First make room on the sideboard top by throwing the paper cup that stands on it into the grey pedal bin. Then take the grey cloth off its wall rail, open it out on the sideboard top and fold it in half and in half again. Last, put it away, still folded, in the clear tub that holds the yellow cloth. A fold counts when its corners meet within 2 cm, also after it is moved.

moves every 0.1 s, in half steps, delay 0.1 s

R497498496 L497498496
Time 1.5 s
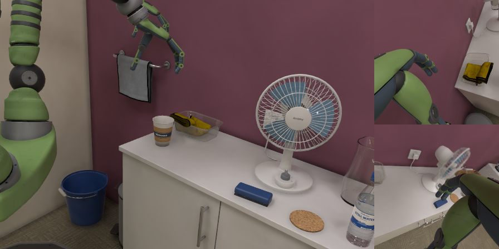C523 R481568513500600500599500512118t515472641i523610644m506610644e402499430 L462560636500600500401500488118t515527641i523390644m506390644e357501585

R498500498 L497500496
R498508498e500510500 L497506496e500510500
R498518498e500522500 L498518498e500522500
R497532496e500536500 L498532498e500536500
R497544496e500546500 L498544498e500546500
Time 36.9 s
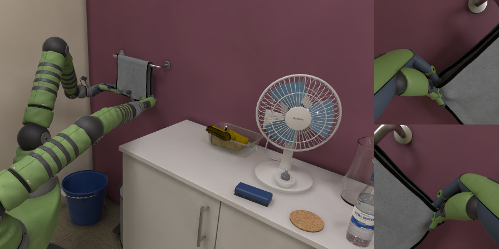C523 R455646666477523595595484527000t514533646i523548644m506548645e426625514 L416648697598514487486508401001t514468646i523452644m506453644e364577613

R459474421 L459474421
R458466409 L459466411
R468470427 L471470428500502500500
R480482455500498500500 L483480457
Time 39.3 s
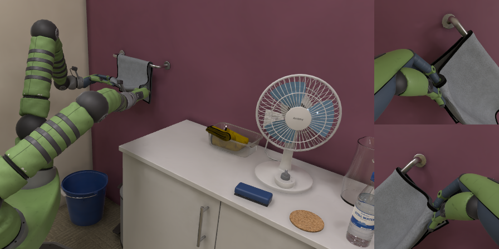C523 R448628652476523594595484528000t514533646i523548644m506548645e432596500 L410629682598514486485508401001t514468646i523452644m506453644e358556602

R498436498e498442502 L498436498e500442502
R497438496e498442502 L500436498e500442502
R497442496e498444502 L500440498e501444504
R497440496e498444502 L498440498e501444504
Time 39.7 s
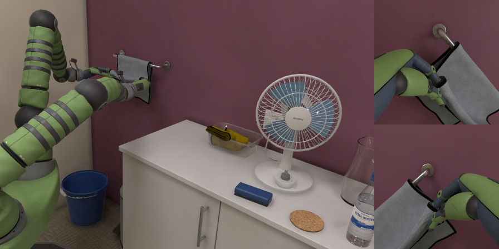C523 R448618652476523594595484528000t514533646i523548644m506548645e432587500 L409620682598514486485508401001t514468646i523452644m506453644e358547602

R500442498e498444502 L498442498e501446506
R500438498e498444502 L498440498e501444504
R500440498e498444502 L497440496e501444504
R497438496e498442502 L497438496e500442502
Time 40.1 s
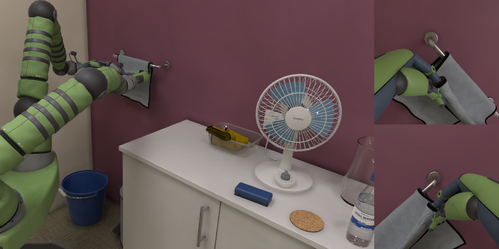C523 R448609652476523594595484528000t514533646i523548644m506548645e432578500 L409611682598514486485508401001t514468646i523452644m506453644e358538602

R497438496e498444502 L497438496e501442504
R497440496e498444502 L498440498e501444504
R498442498e498446502 L498442498e501446506
R500440498e498446502 L500440498e501444504
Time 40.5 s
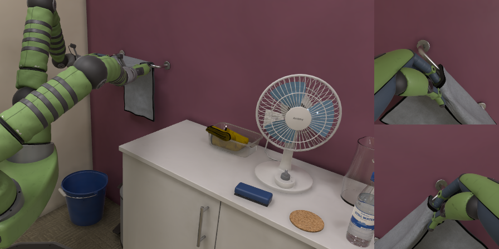C523 R448600652476523594595484528000t514533646i523548644m506548645e432568500 L409602682598514486485508401001t514468646i523452644m506453644e358529602

R498440498e498444502 L500440498e503444504
R497438496e498444502 L497438496e502444502
R497440496e498446502 L497440496e501446504
R497440496e498444502 L497440496e500446502
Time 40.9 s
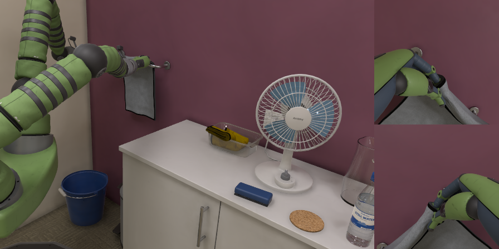C523 R448591652476523594595484528000t514533646i523548644m506548645e432560500 L409593682598514486485508401001t514468646i523452644m506453644e358520602

R499442496e498446502 L500442498e501446504
R499442496e498446502 L500442498e501446504
R500442498e498446502 L500442498e501446506
R498440498e498446502 L498440498e501444504
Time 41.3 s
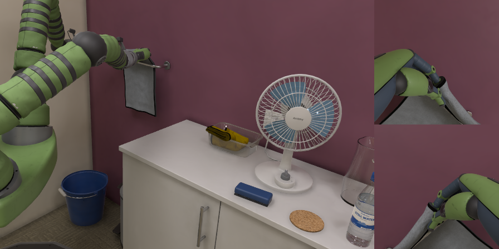C523 R448583652476523594595484528000t514533646i523548644m506548645e432551500 L410584682598514486485508401001t514468646i523452644m506453644e358511602

R498440498e498444502 L497440496e501444504
R497438496e498444502 L497438496e501444504
R497440496e498444502 L497440496e501444504
R497440496e498444502 L498440498e501444504
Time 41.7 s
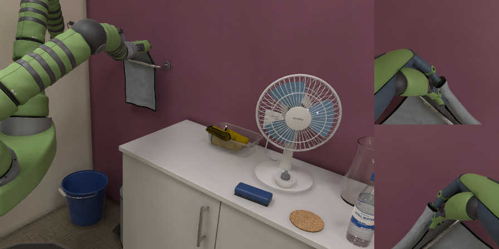C523 R448574652476523594595484528000t514533646i523548644m506548645e432542500 L410575682598514486485508401001t514468646i523452644m506453644e358502602

R497442496e498446502 L498442498e501446506
R499446496e501448504 L498446498e504448507
R499454496e503454504 L497454496e504452511
R500464498e503466504 L497464496e504462511
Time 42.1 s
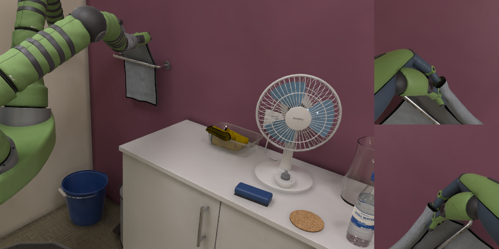C523 R448565652476523594595484528000t514533646i523548644m506548645e433533500 L409567683598514486485508401001t514468646i523452644m506453644e358494602

R498476498e501478504 L497476496e504476509
hold
hold
hold
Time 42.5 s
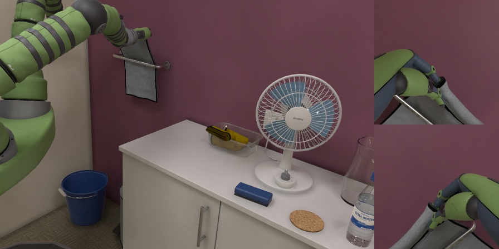C523 R448562652476523594595484528000t514533646i523548644m506548645e433531501 L409564682598514486485508401001t514468646i523452644m506453644e359490603

hold
hold
hold
hold
hold
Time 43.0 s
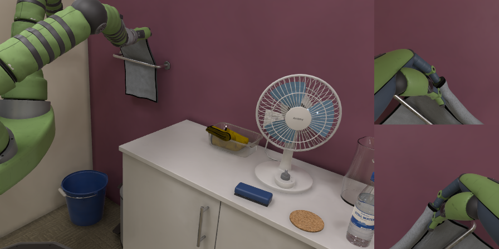C523 R448562652476523594595484528000t514533646i523548644m506548645e433530501 L409564682598514486485508401001t514468646i523452644m506453644e359490603

hold
R510464490498500488500 L513458493502514518500
R523430483493500477500 L529422490503528536500
R532400477489498468500 L540388486505540552500
R535388474488498464500 L544376485504544560500
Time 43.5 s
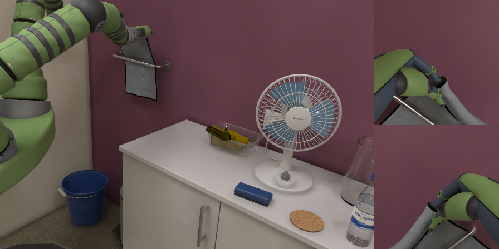C523 R450557651478526594593478528000t515533646i523548644m506548645e431525499 L412558681595524478476506403000t514468646i523452644m506454644e357486596

R538386476488498462500 L546374486505544562500
R540386475488500462500 L548374486507542562500i497511495
R545386472487500460500 L555376478509538562500
R552386467489500457500 L561376471513532561500
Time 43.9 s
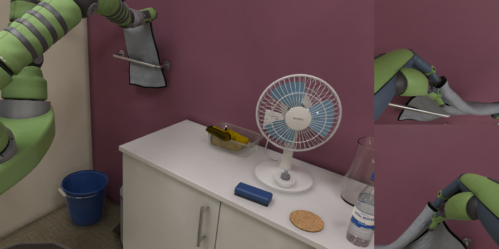C523 R457541648483536592587462531000t515533646i523548644m506547645e425516496 L419541678574552458452497412000t514468646i523452644m506454644e355483589

R565386458489500457500 L575380460517522562500
R577388449491500455500 L586382451523514559500
R590392442492502453500 L600386442530504557500
R601400436492502451500 L609392434536496554500
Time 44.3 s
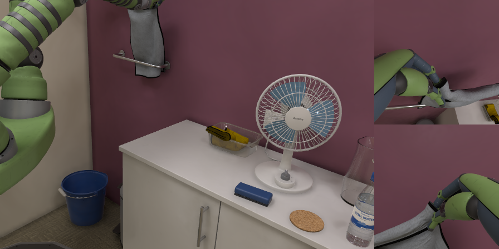C523 R467524642492544589576445534000t515533646i523548644m506547645e424511491 L430524672547576455444487418000t514468646i523452644m506454644e356482586

R610418432492504451500 L618410428543492548500
R616438431489504449500 L621430426550488543500
R619466432489504449500 L621458426556488535500
R619492432488504451500 L622486427561488530500
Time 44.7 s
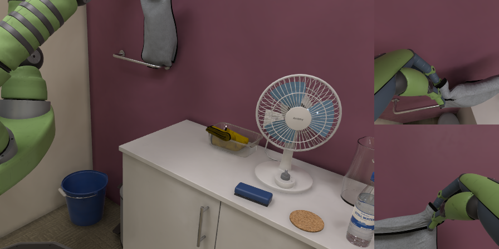C523 R484512632505549587560429537000t515533646i523548644m506547645e431512486 L447512662526593475450491414000t514468646i523452644m506453645e358481584

R619518434488504453500 L618514428564490523500
R617534437486506454500 L616534429567492519500
R618552438486506454500 L614554431569494516500
R620564440485506456500 L617568433569494516500
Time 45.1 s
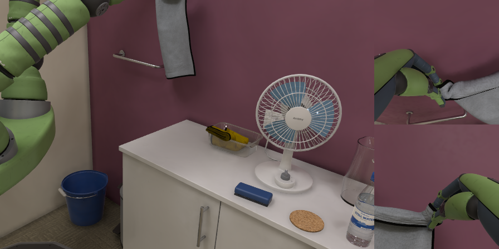C523 R502515623520552583541419541000t516533646i523548644m506547645e443520480 L466515653514599508455514412000t514468646i523452644m506453645e361481584

R623578444486508460500 L619582436563496515500
R624588449486510464500 L619594444554500515500e597536563
R620602458488512472500 L614608458544502513500
R616612468492514479500 L606622472531506512500
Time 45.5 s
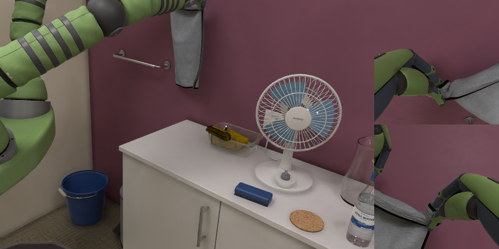C523 R521527616534553578525416547000t516533646i523548644m506547645e454533477 L485526645507592539454538419000t514468646i523452644m506453645e374485591

R611624475493516487500 L600632481521506512500
R608630479494518491500 L598638488513508514500
R590608483494516493500 L578618492
R560572485 L547580498504504509500
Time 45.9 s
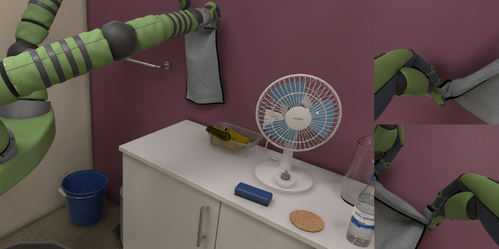C523 R538546613543554573523416549000t516533646i524548644m506547645e458549481 L502544642504587549449544426000t515468646i523452644m506453645e391494600

hold
hold
hold
hold
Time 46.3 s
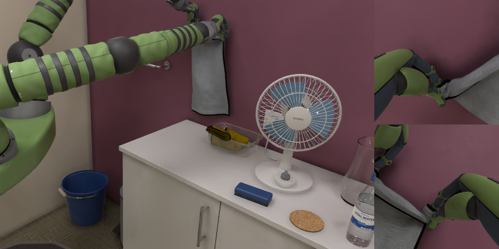C523 R543552612545554571523416550000t516533646i524548644m506547645e459554482 L507551641504587549447544427000t515468646i523452644m506453645e395496601

hold
L487508507
hold
hold
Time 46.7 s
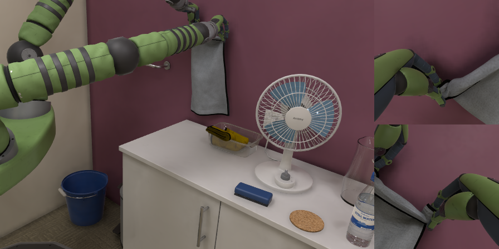C523 R543553612546555570523416550000t516533646i524548644m506547645e459554482 L507551641504587549447544427000t515468646i523452644m506453645e395497601

hold
hold
hold
hold
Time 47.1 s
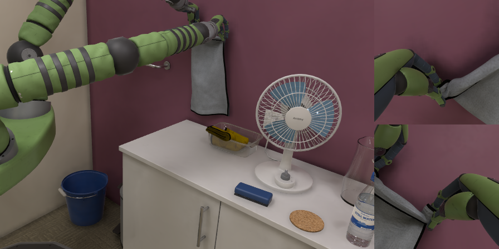C523 R543553612546555570523416550000t516533646i524548644m506547645e458554482 L507551641504587549447544427000t515468646i523452644m506453645e395496601

hold
hold
hold
hold
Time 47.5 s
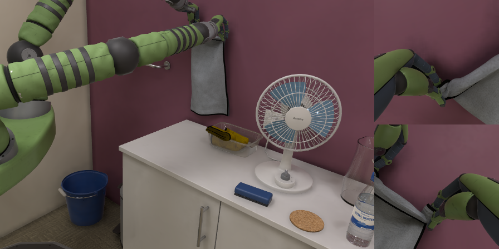C523 R543553613546555570523416550000t516533646i524548644m506547645e458554482 L507551641504587549447544427000t515468646i523452644m506453645e395496601

hold
R495526497495502505500 L484526510497498507500
R486556503490502510500 L480546512491496508500
R479582508484502513500 L479564515488496511500
R477592509483502516500 L476574513484494512500e511520522
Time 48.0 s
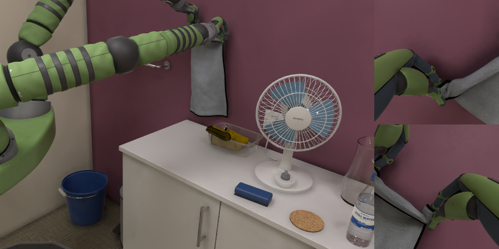C523 R542557613544558569525419552000t516533646i524548644m506547645e458552483 L507554641503588547447542426000t515468646i523452644m506453645e395497602

R480598502481502516500 L477580505482496514500e513524524
R478596492477502519500 L474588495481494514500
R473590477474500522500 L467592478477494515500
R465582458472500524500 L457590462475494516500
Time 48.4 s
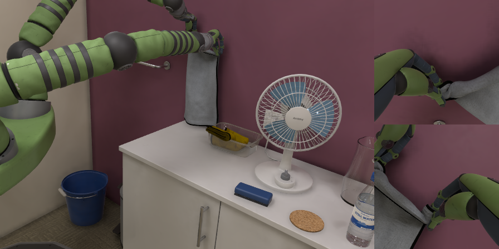C523 R538573614539568562533427560000t516533646i523548644m506547645e456549484 L504566641497592539447532421000t514468646i523452644m506453645e397500605

R457574442469502527500 L447586444473494516500
R450570427467502529500 L439586431473494516500
R448570417466502532500 L435586424471494516500
R445572413466502532500 L434590418469494517500
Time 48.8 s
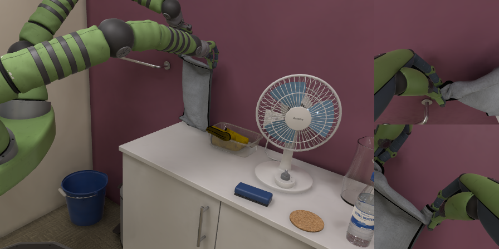C523 R531585605528582550541443571000t516533646i523548644m506547645e454537480 L497580632489596526448516416000t514468646i523452644m506453645e396500605

R445578411464502532500 L433596414469494517500e499508513
R442584410464502532500 L431600412467494517500e503512516
R440588410464502532500 L431602412469492517500e506516519
R438590409464500532500 L429604413469492517500
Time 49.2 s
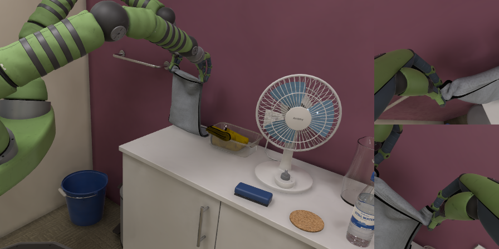C523 R522598592514593534550464579000t516533646i523548644m506547645e451528476 L487594618481598509449498414000t514468646i523452644m506453644e396501607

R436592409464500532500 L430604410469494517500
R434594408465500530500 L430606410469494517500
R434598408465500530500 L431608412471494516500
R432598408465500530500 L429608413471494516500e526538527
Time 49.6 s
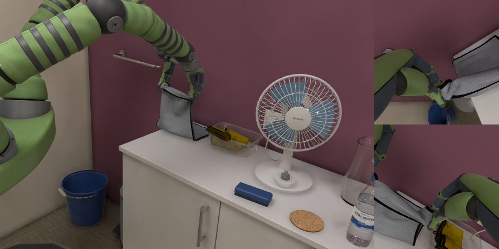C523 R512613577499599516554487583000t516533646i523548644m506547644e451524473 L477610604473596493453481414000t514468646i523452644m506454644e398504609

R432598410467500529500 L429608413471494516500e529544531
R432600408467500529500 L429606413470494514500e531548530
R430600408469500527500 L430606410472494514500e535550529
R429600407471500527500 L428606409474494514500e539554529
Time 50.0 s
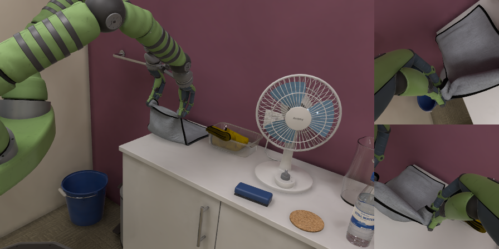C523 R501628562483599499554510584000t516533646i523548644m506547644e451524472 L467627590467592478458464417000t514468646i523452644m506454644e402510613

R427598405472500524500 L428604409476494513500e542560526
R429596405474500522500 L428602409478496513500e546562523
R432590408477500519500 L432594412480496510500e547562519
R435582415481500516500 L438586417483498508500e548560514
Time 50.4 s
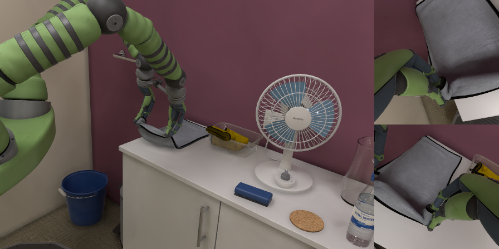C523 R490643547471595485552528581000t516533646i523548644m506547644e452526471 L456643576462586466463452421000t514468646i523452644m506454644e409519617

R442572426 L444574426489498504500e545554509
R450560437 L452560437
R464538456496500503500 L466540456
hold
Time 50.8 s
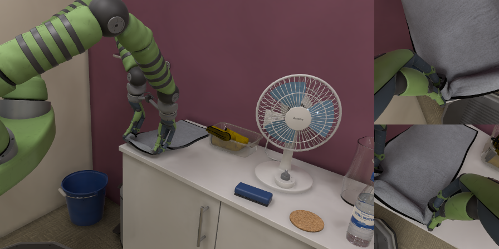C523 R481654536466592479550537579000t516533646i523548644m506547644e454526469 L448654564460582460465446424000t514468646i523452644m506454644e415526618

hold
hold
R497500496
hold
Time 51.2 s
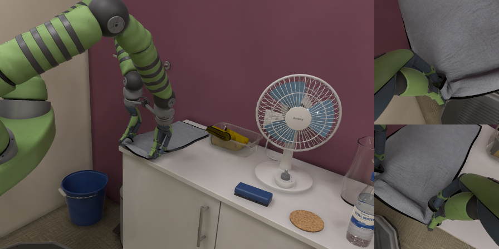C523 R479656534465591478550537578000t516533646i523548644m506547644e454526469 L446656562460582460465446424000t514468646i523452644m506454644e416527618

hold
R494498493t501518498i497490495m500494497 L494498493t502482499i498510496m500505497
R492498489t500507500i499498498m500502498 L489498488t501493500i499502498m500498498
R492498489t499494500i500508499m500510499 Lt501505500i500492499m500490499
Rt499489500i500512500m500513500 Lt500510500i500488500m500487500
Rt499486500i499511500m500511500 Lt500512500i500489501m501488501
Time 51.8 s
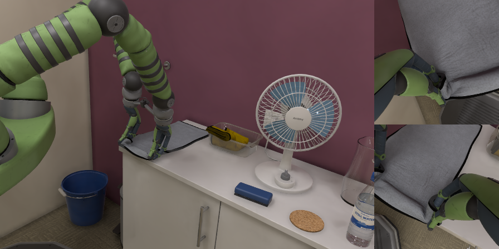C523 R479656533465591478550537578007t515531646i523553643m506553643e453526469 L445656561460582460465446424008t515470647i523447643m506447643e417527617

Rt500492500i500506500m500505500 Lt500507500m500495500
Rt500497500i500501500m500501500 Li500499500m500499500
R499496494t500497500i500502500m500502500 L495496497t500503500i501497500m500498500
R508484480 L478484503
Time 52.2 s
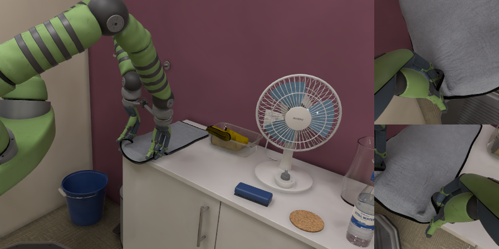C523 R478656533465591478550537578025t515521647i523561643m506561643e453526469 L445656561460582460465446424025t515479647i523439644m506439644e416527617

R517468464502498498500t500497500i500503500m500503500 L462468506504500499500i501496500
R524440466507498494500t500495500i500505500m500505500 L462440514513498493500t500505500i500493500m500495500
R525420484512496491500t500497500i500503500m500503500 L478418521522496489500t500503500i500498500m500497500
R532422516518496488500t500495500i500505500m500505500 L503420532527494484500t500506500i500496500m500495500e456422464
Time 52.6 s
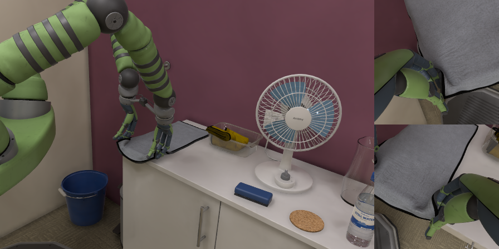C523 R481651529467592480550535579035t515516647i523566643m506566643e453521462 L441651563461584462465449422035t515483647i524433644m506435644e411518615

R538440543520494488500 L528438545529494484500e471446471
R546472572518494488500 L548472562529494484500e495482485
R550500592518496488500 L566498572529494484500e517508494
R554520603516496488500 L573518577529494484500e531528502
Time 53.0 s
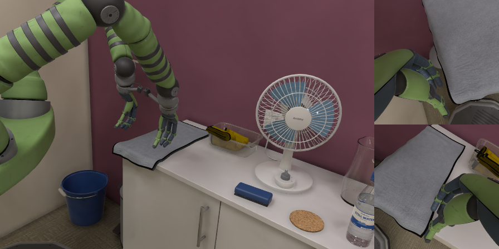C523 R488643536473596488549524584042t514513647i523570644m506569644e454522461 L445642571470592475464465414042t515488647i524430644m506431644e408512611

R556528609518496486500 L578528580527496484500
R558532610518496486500 L578530582527496484500
R556532611518496486500 L578532582527496484500
R556532611518496488500 L578532582529494484500
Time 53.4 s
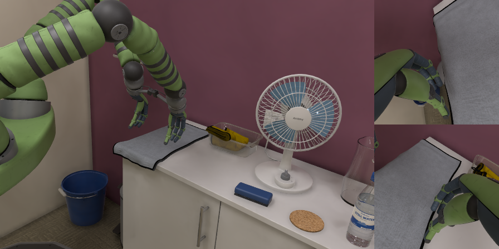C523 R497647554480598496549514586042t514512646i523570644m506570644e458534469 L458647584478597488464480409043t515488647i524430644m506431644e413518612

R553532605516496488500 L575530576528496486500
R539522578512498491500 L555522556520496490500
hold
R508502517
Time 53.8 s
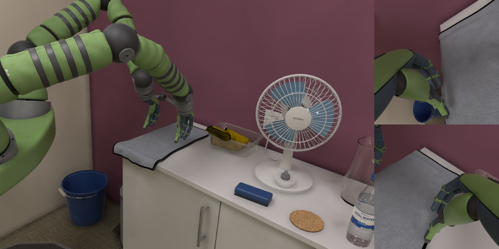C523 R505652569485599502547505588042t514512646i523570644m506570644e460546476 L469652596485599500465494406043t515488647i524430644m506431644e419523612

hold
hold
hold
hold
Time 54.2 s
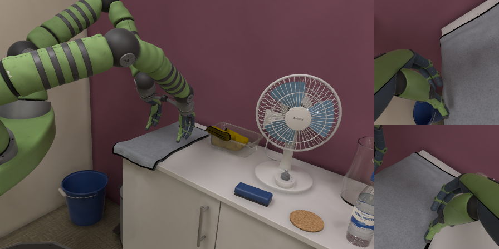C523 R506652571486599504548504588042t514512646i523570644m506570644e460547477 L470652597486599501465496406043t515488647i524430644m506431644e419523612

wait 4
R500502498 L500502498500504498500
R500506498500502498500 L500506498500508498500
R500510500 L500512498500512498500
R498512500500504498500 L500512498500514498500
R498514500500504498500 L497514496500514498500
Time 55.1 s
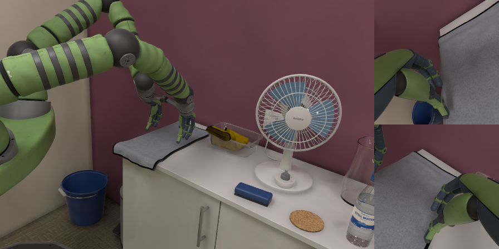C523 R506653571486599504548503588042t514512646i523570644m506570644e459548478 L471653597487599502462496408043t515488647i524430644m506431644e419524613

R500514500500504498500 L497514496500514498500
R500514500 L497514496500512498500
R500514500 L499512496
R498514498 L500512498
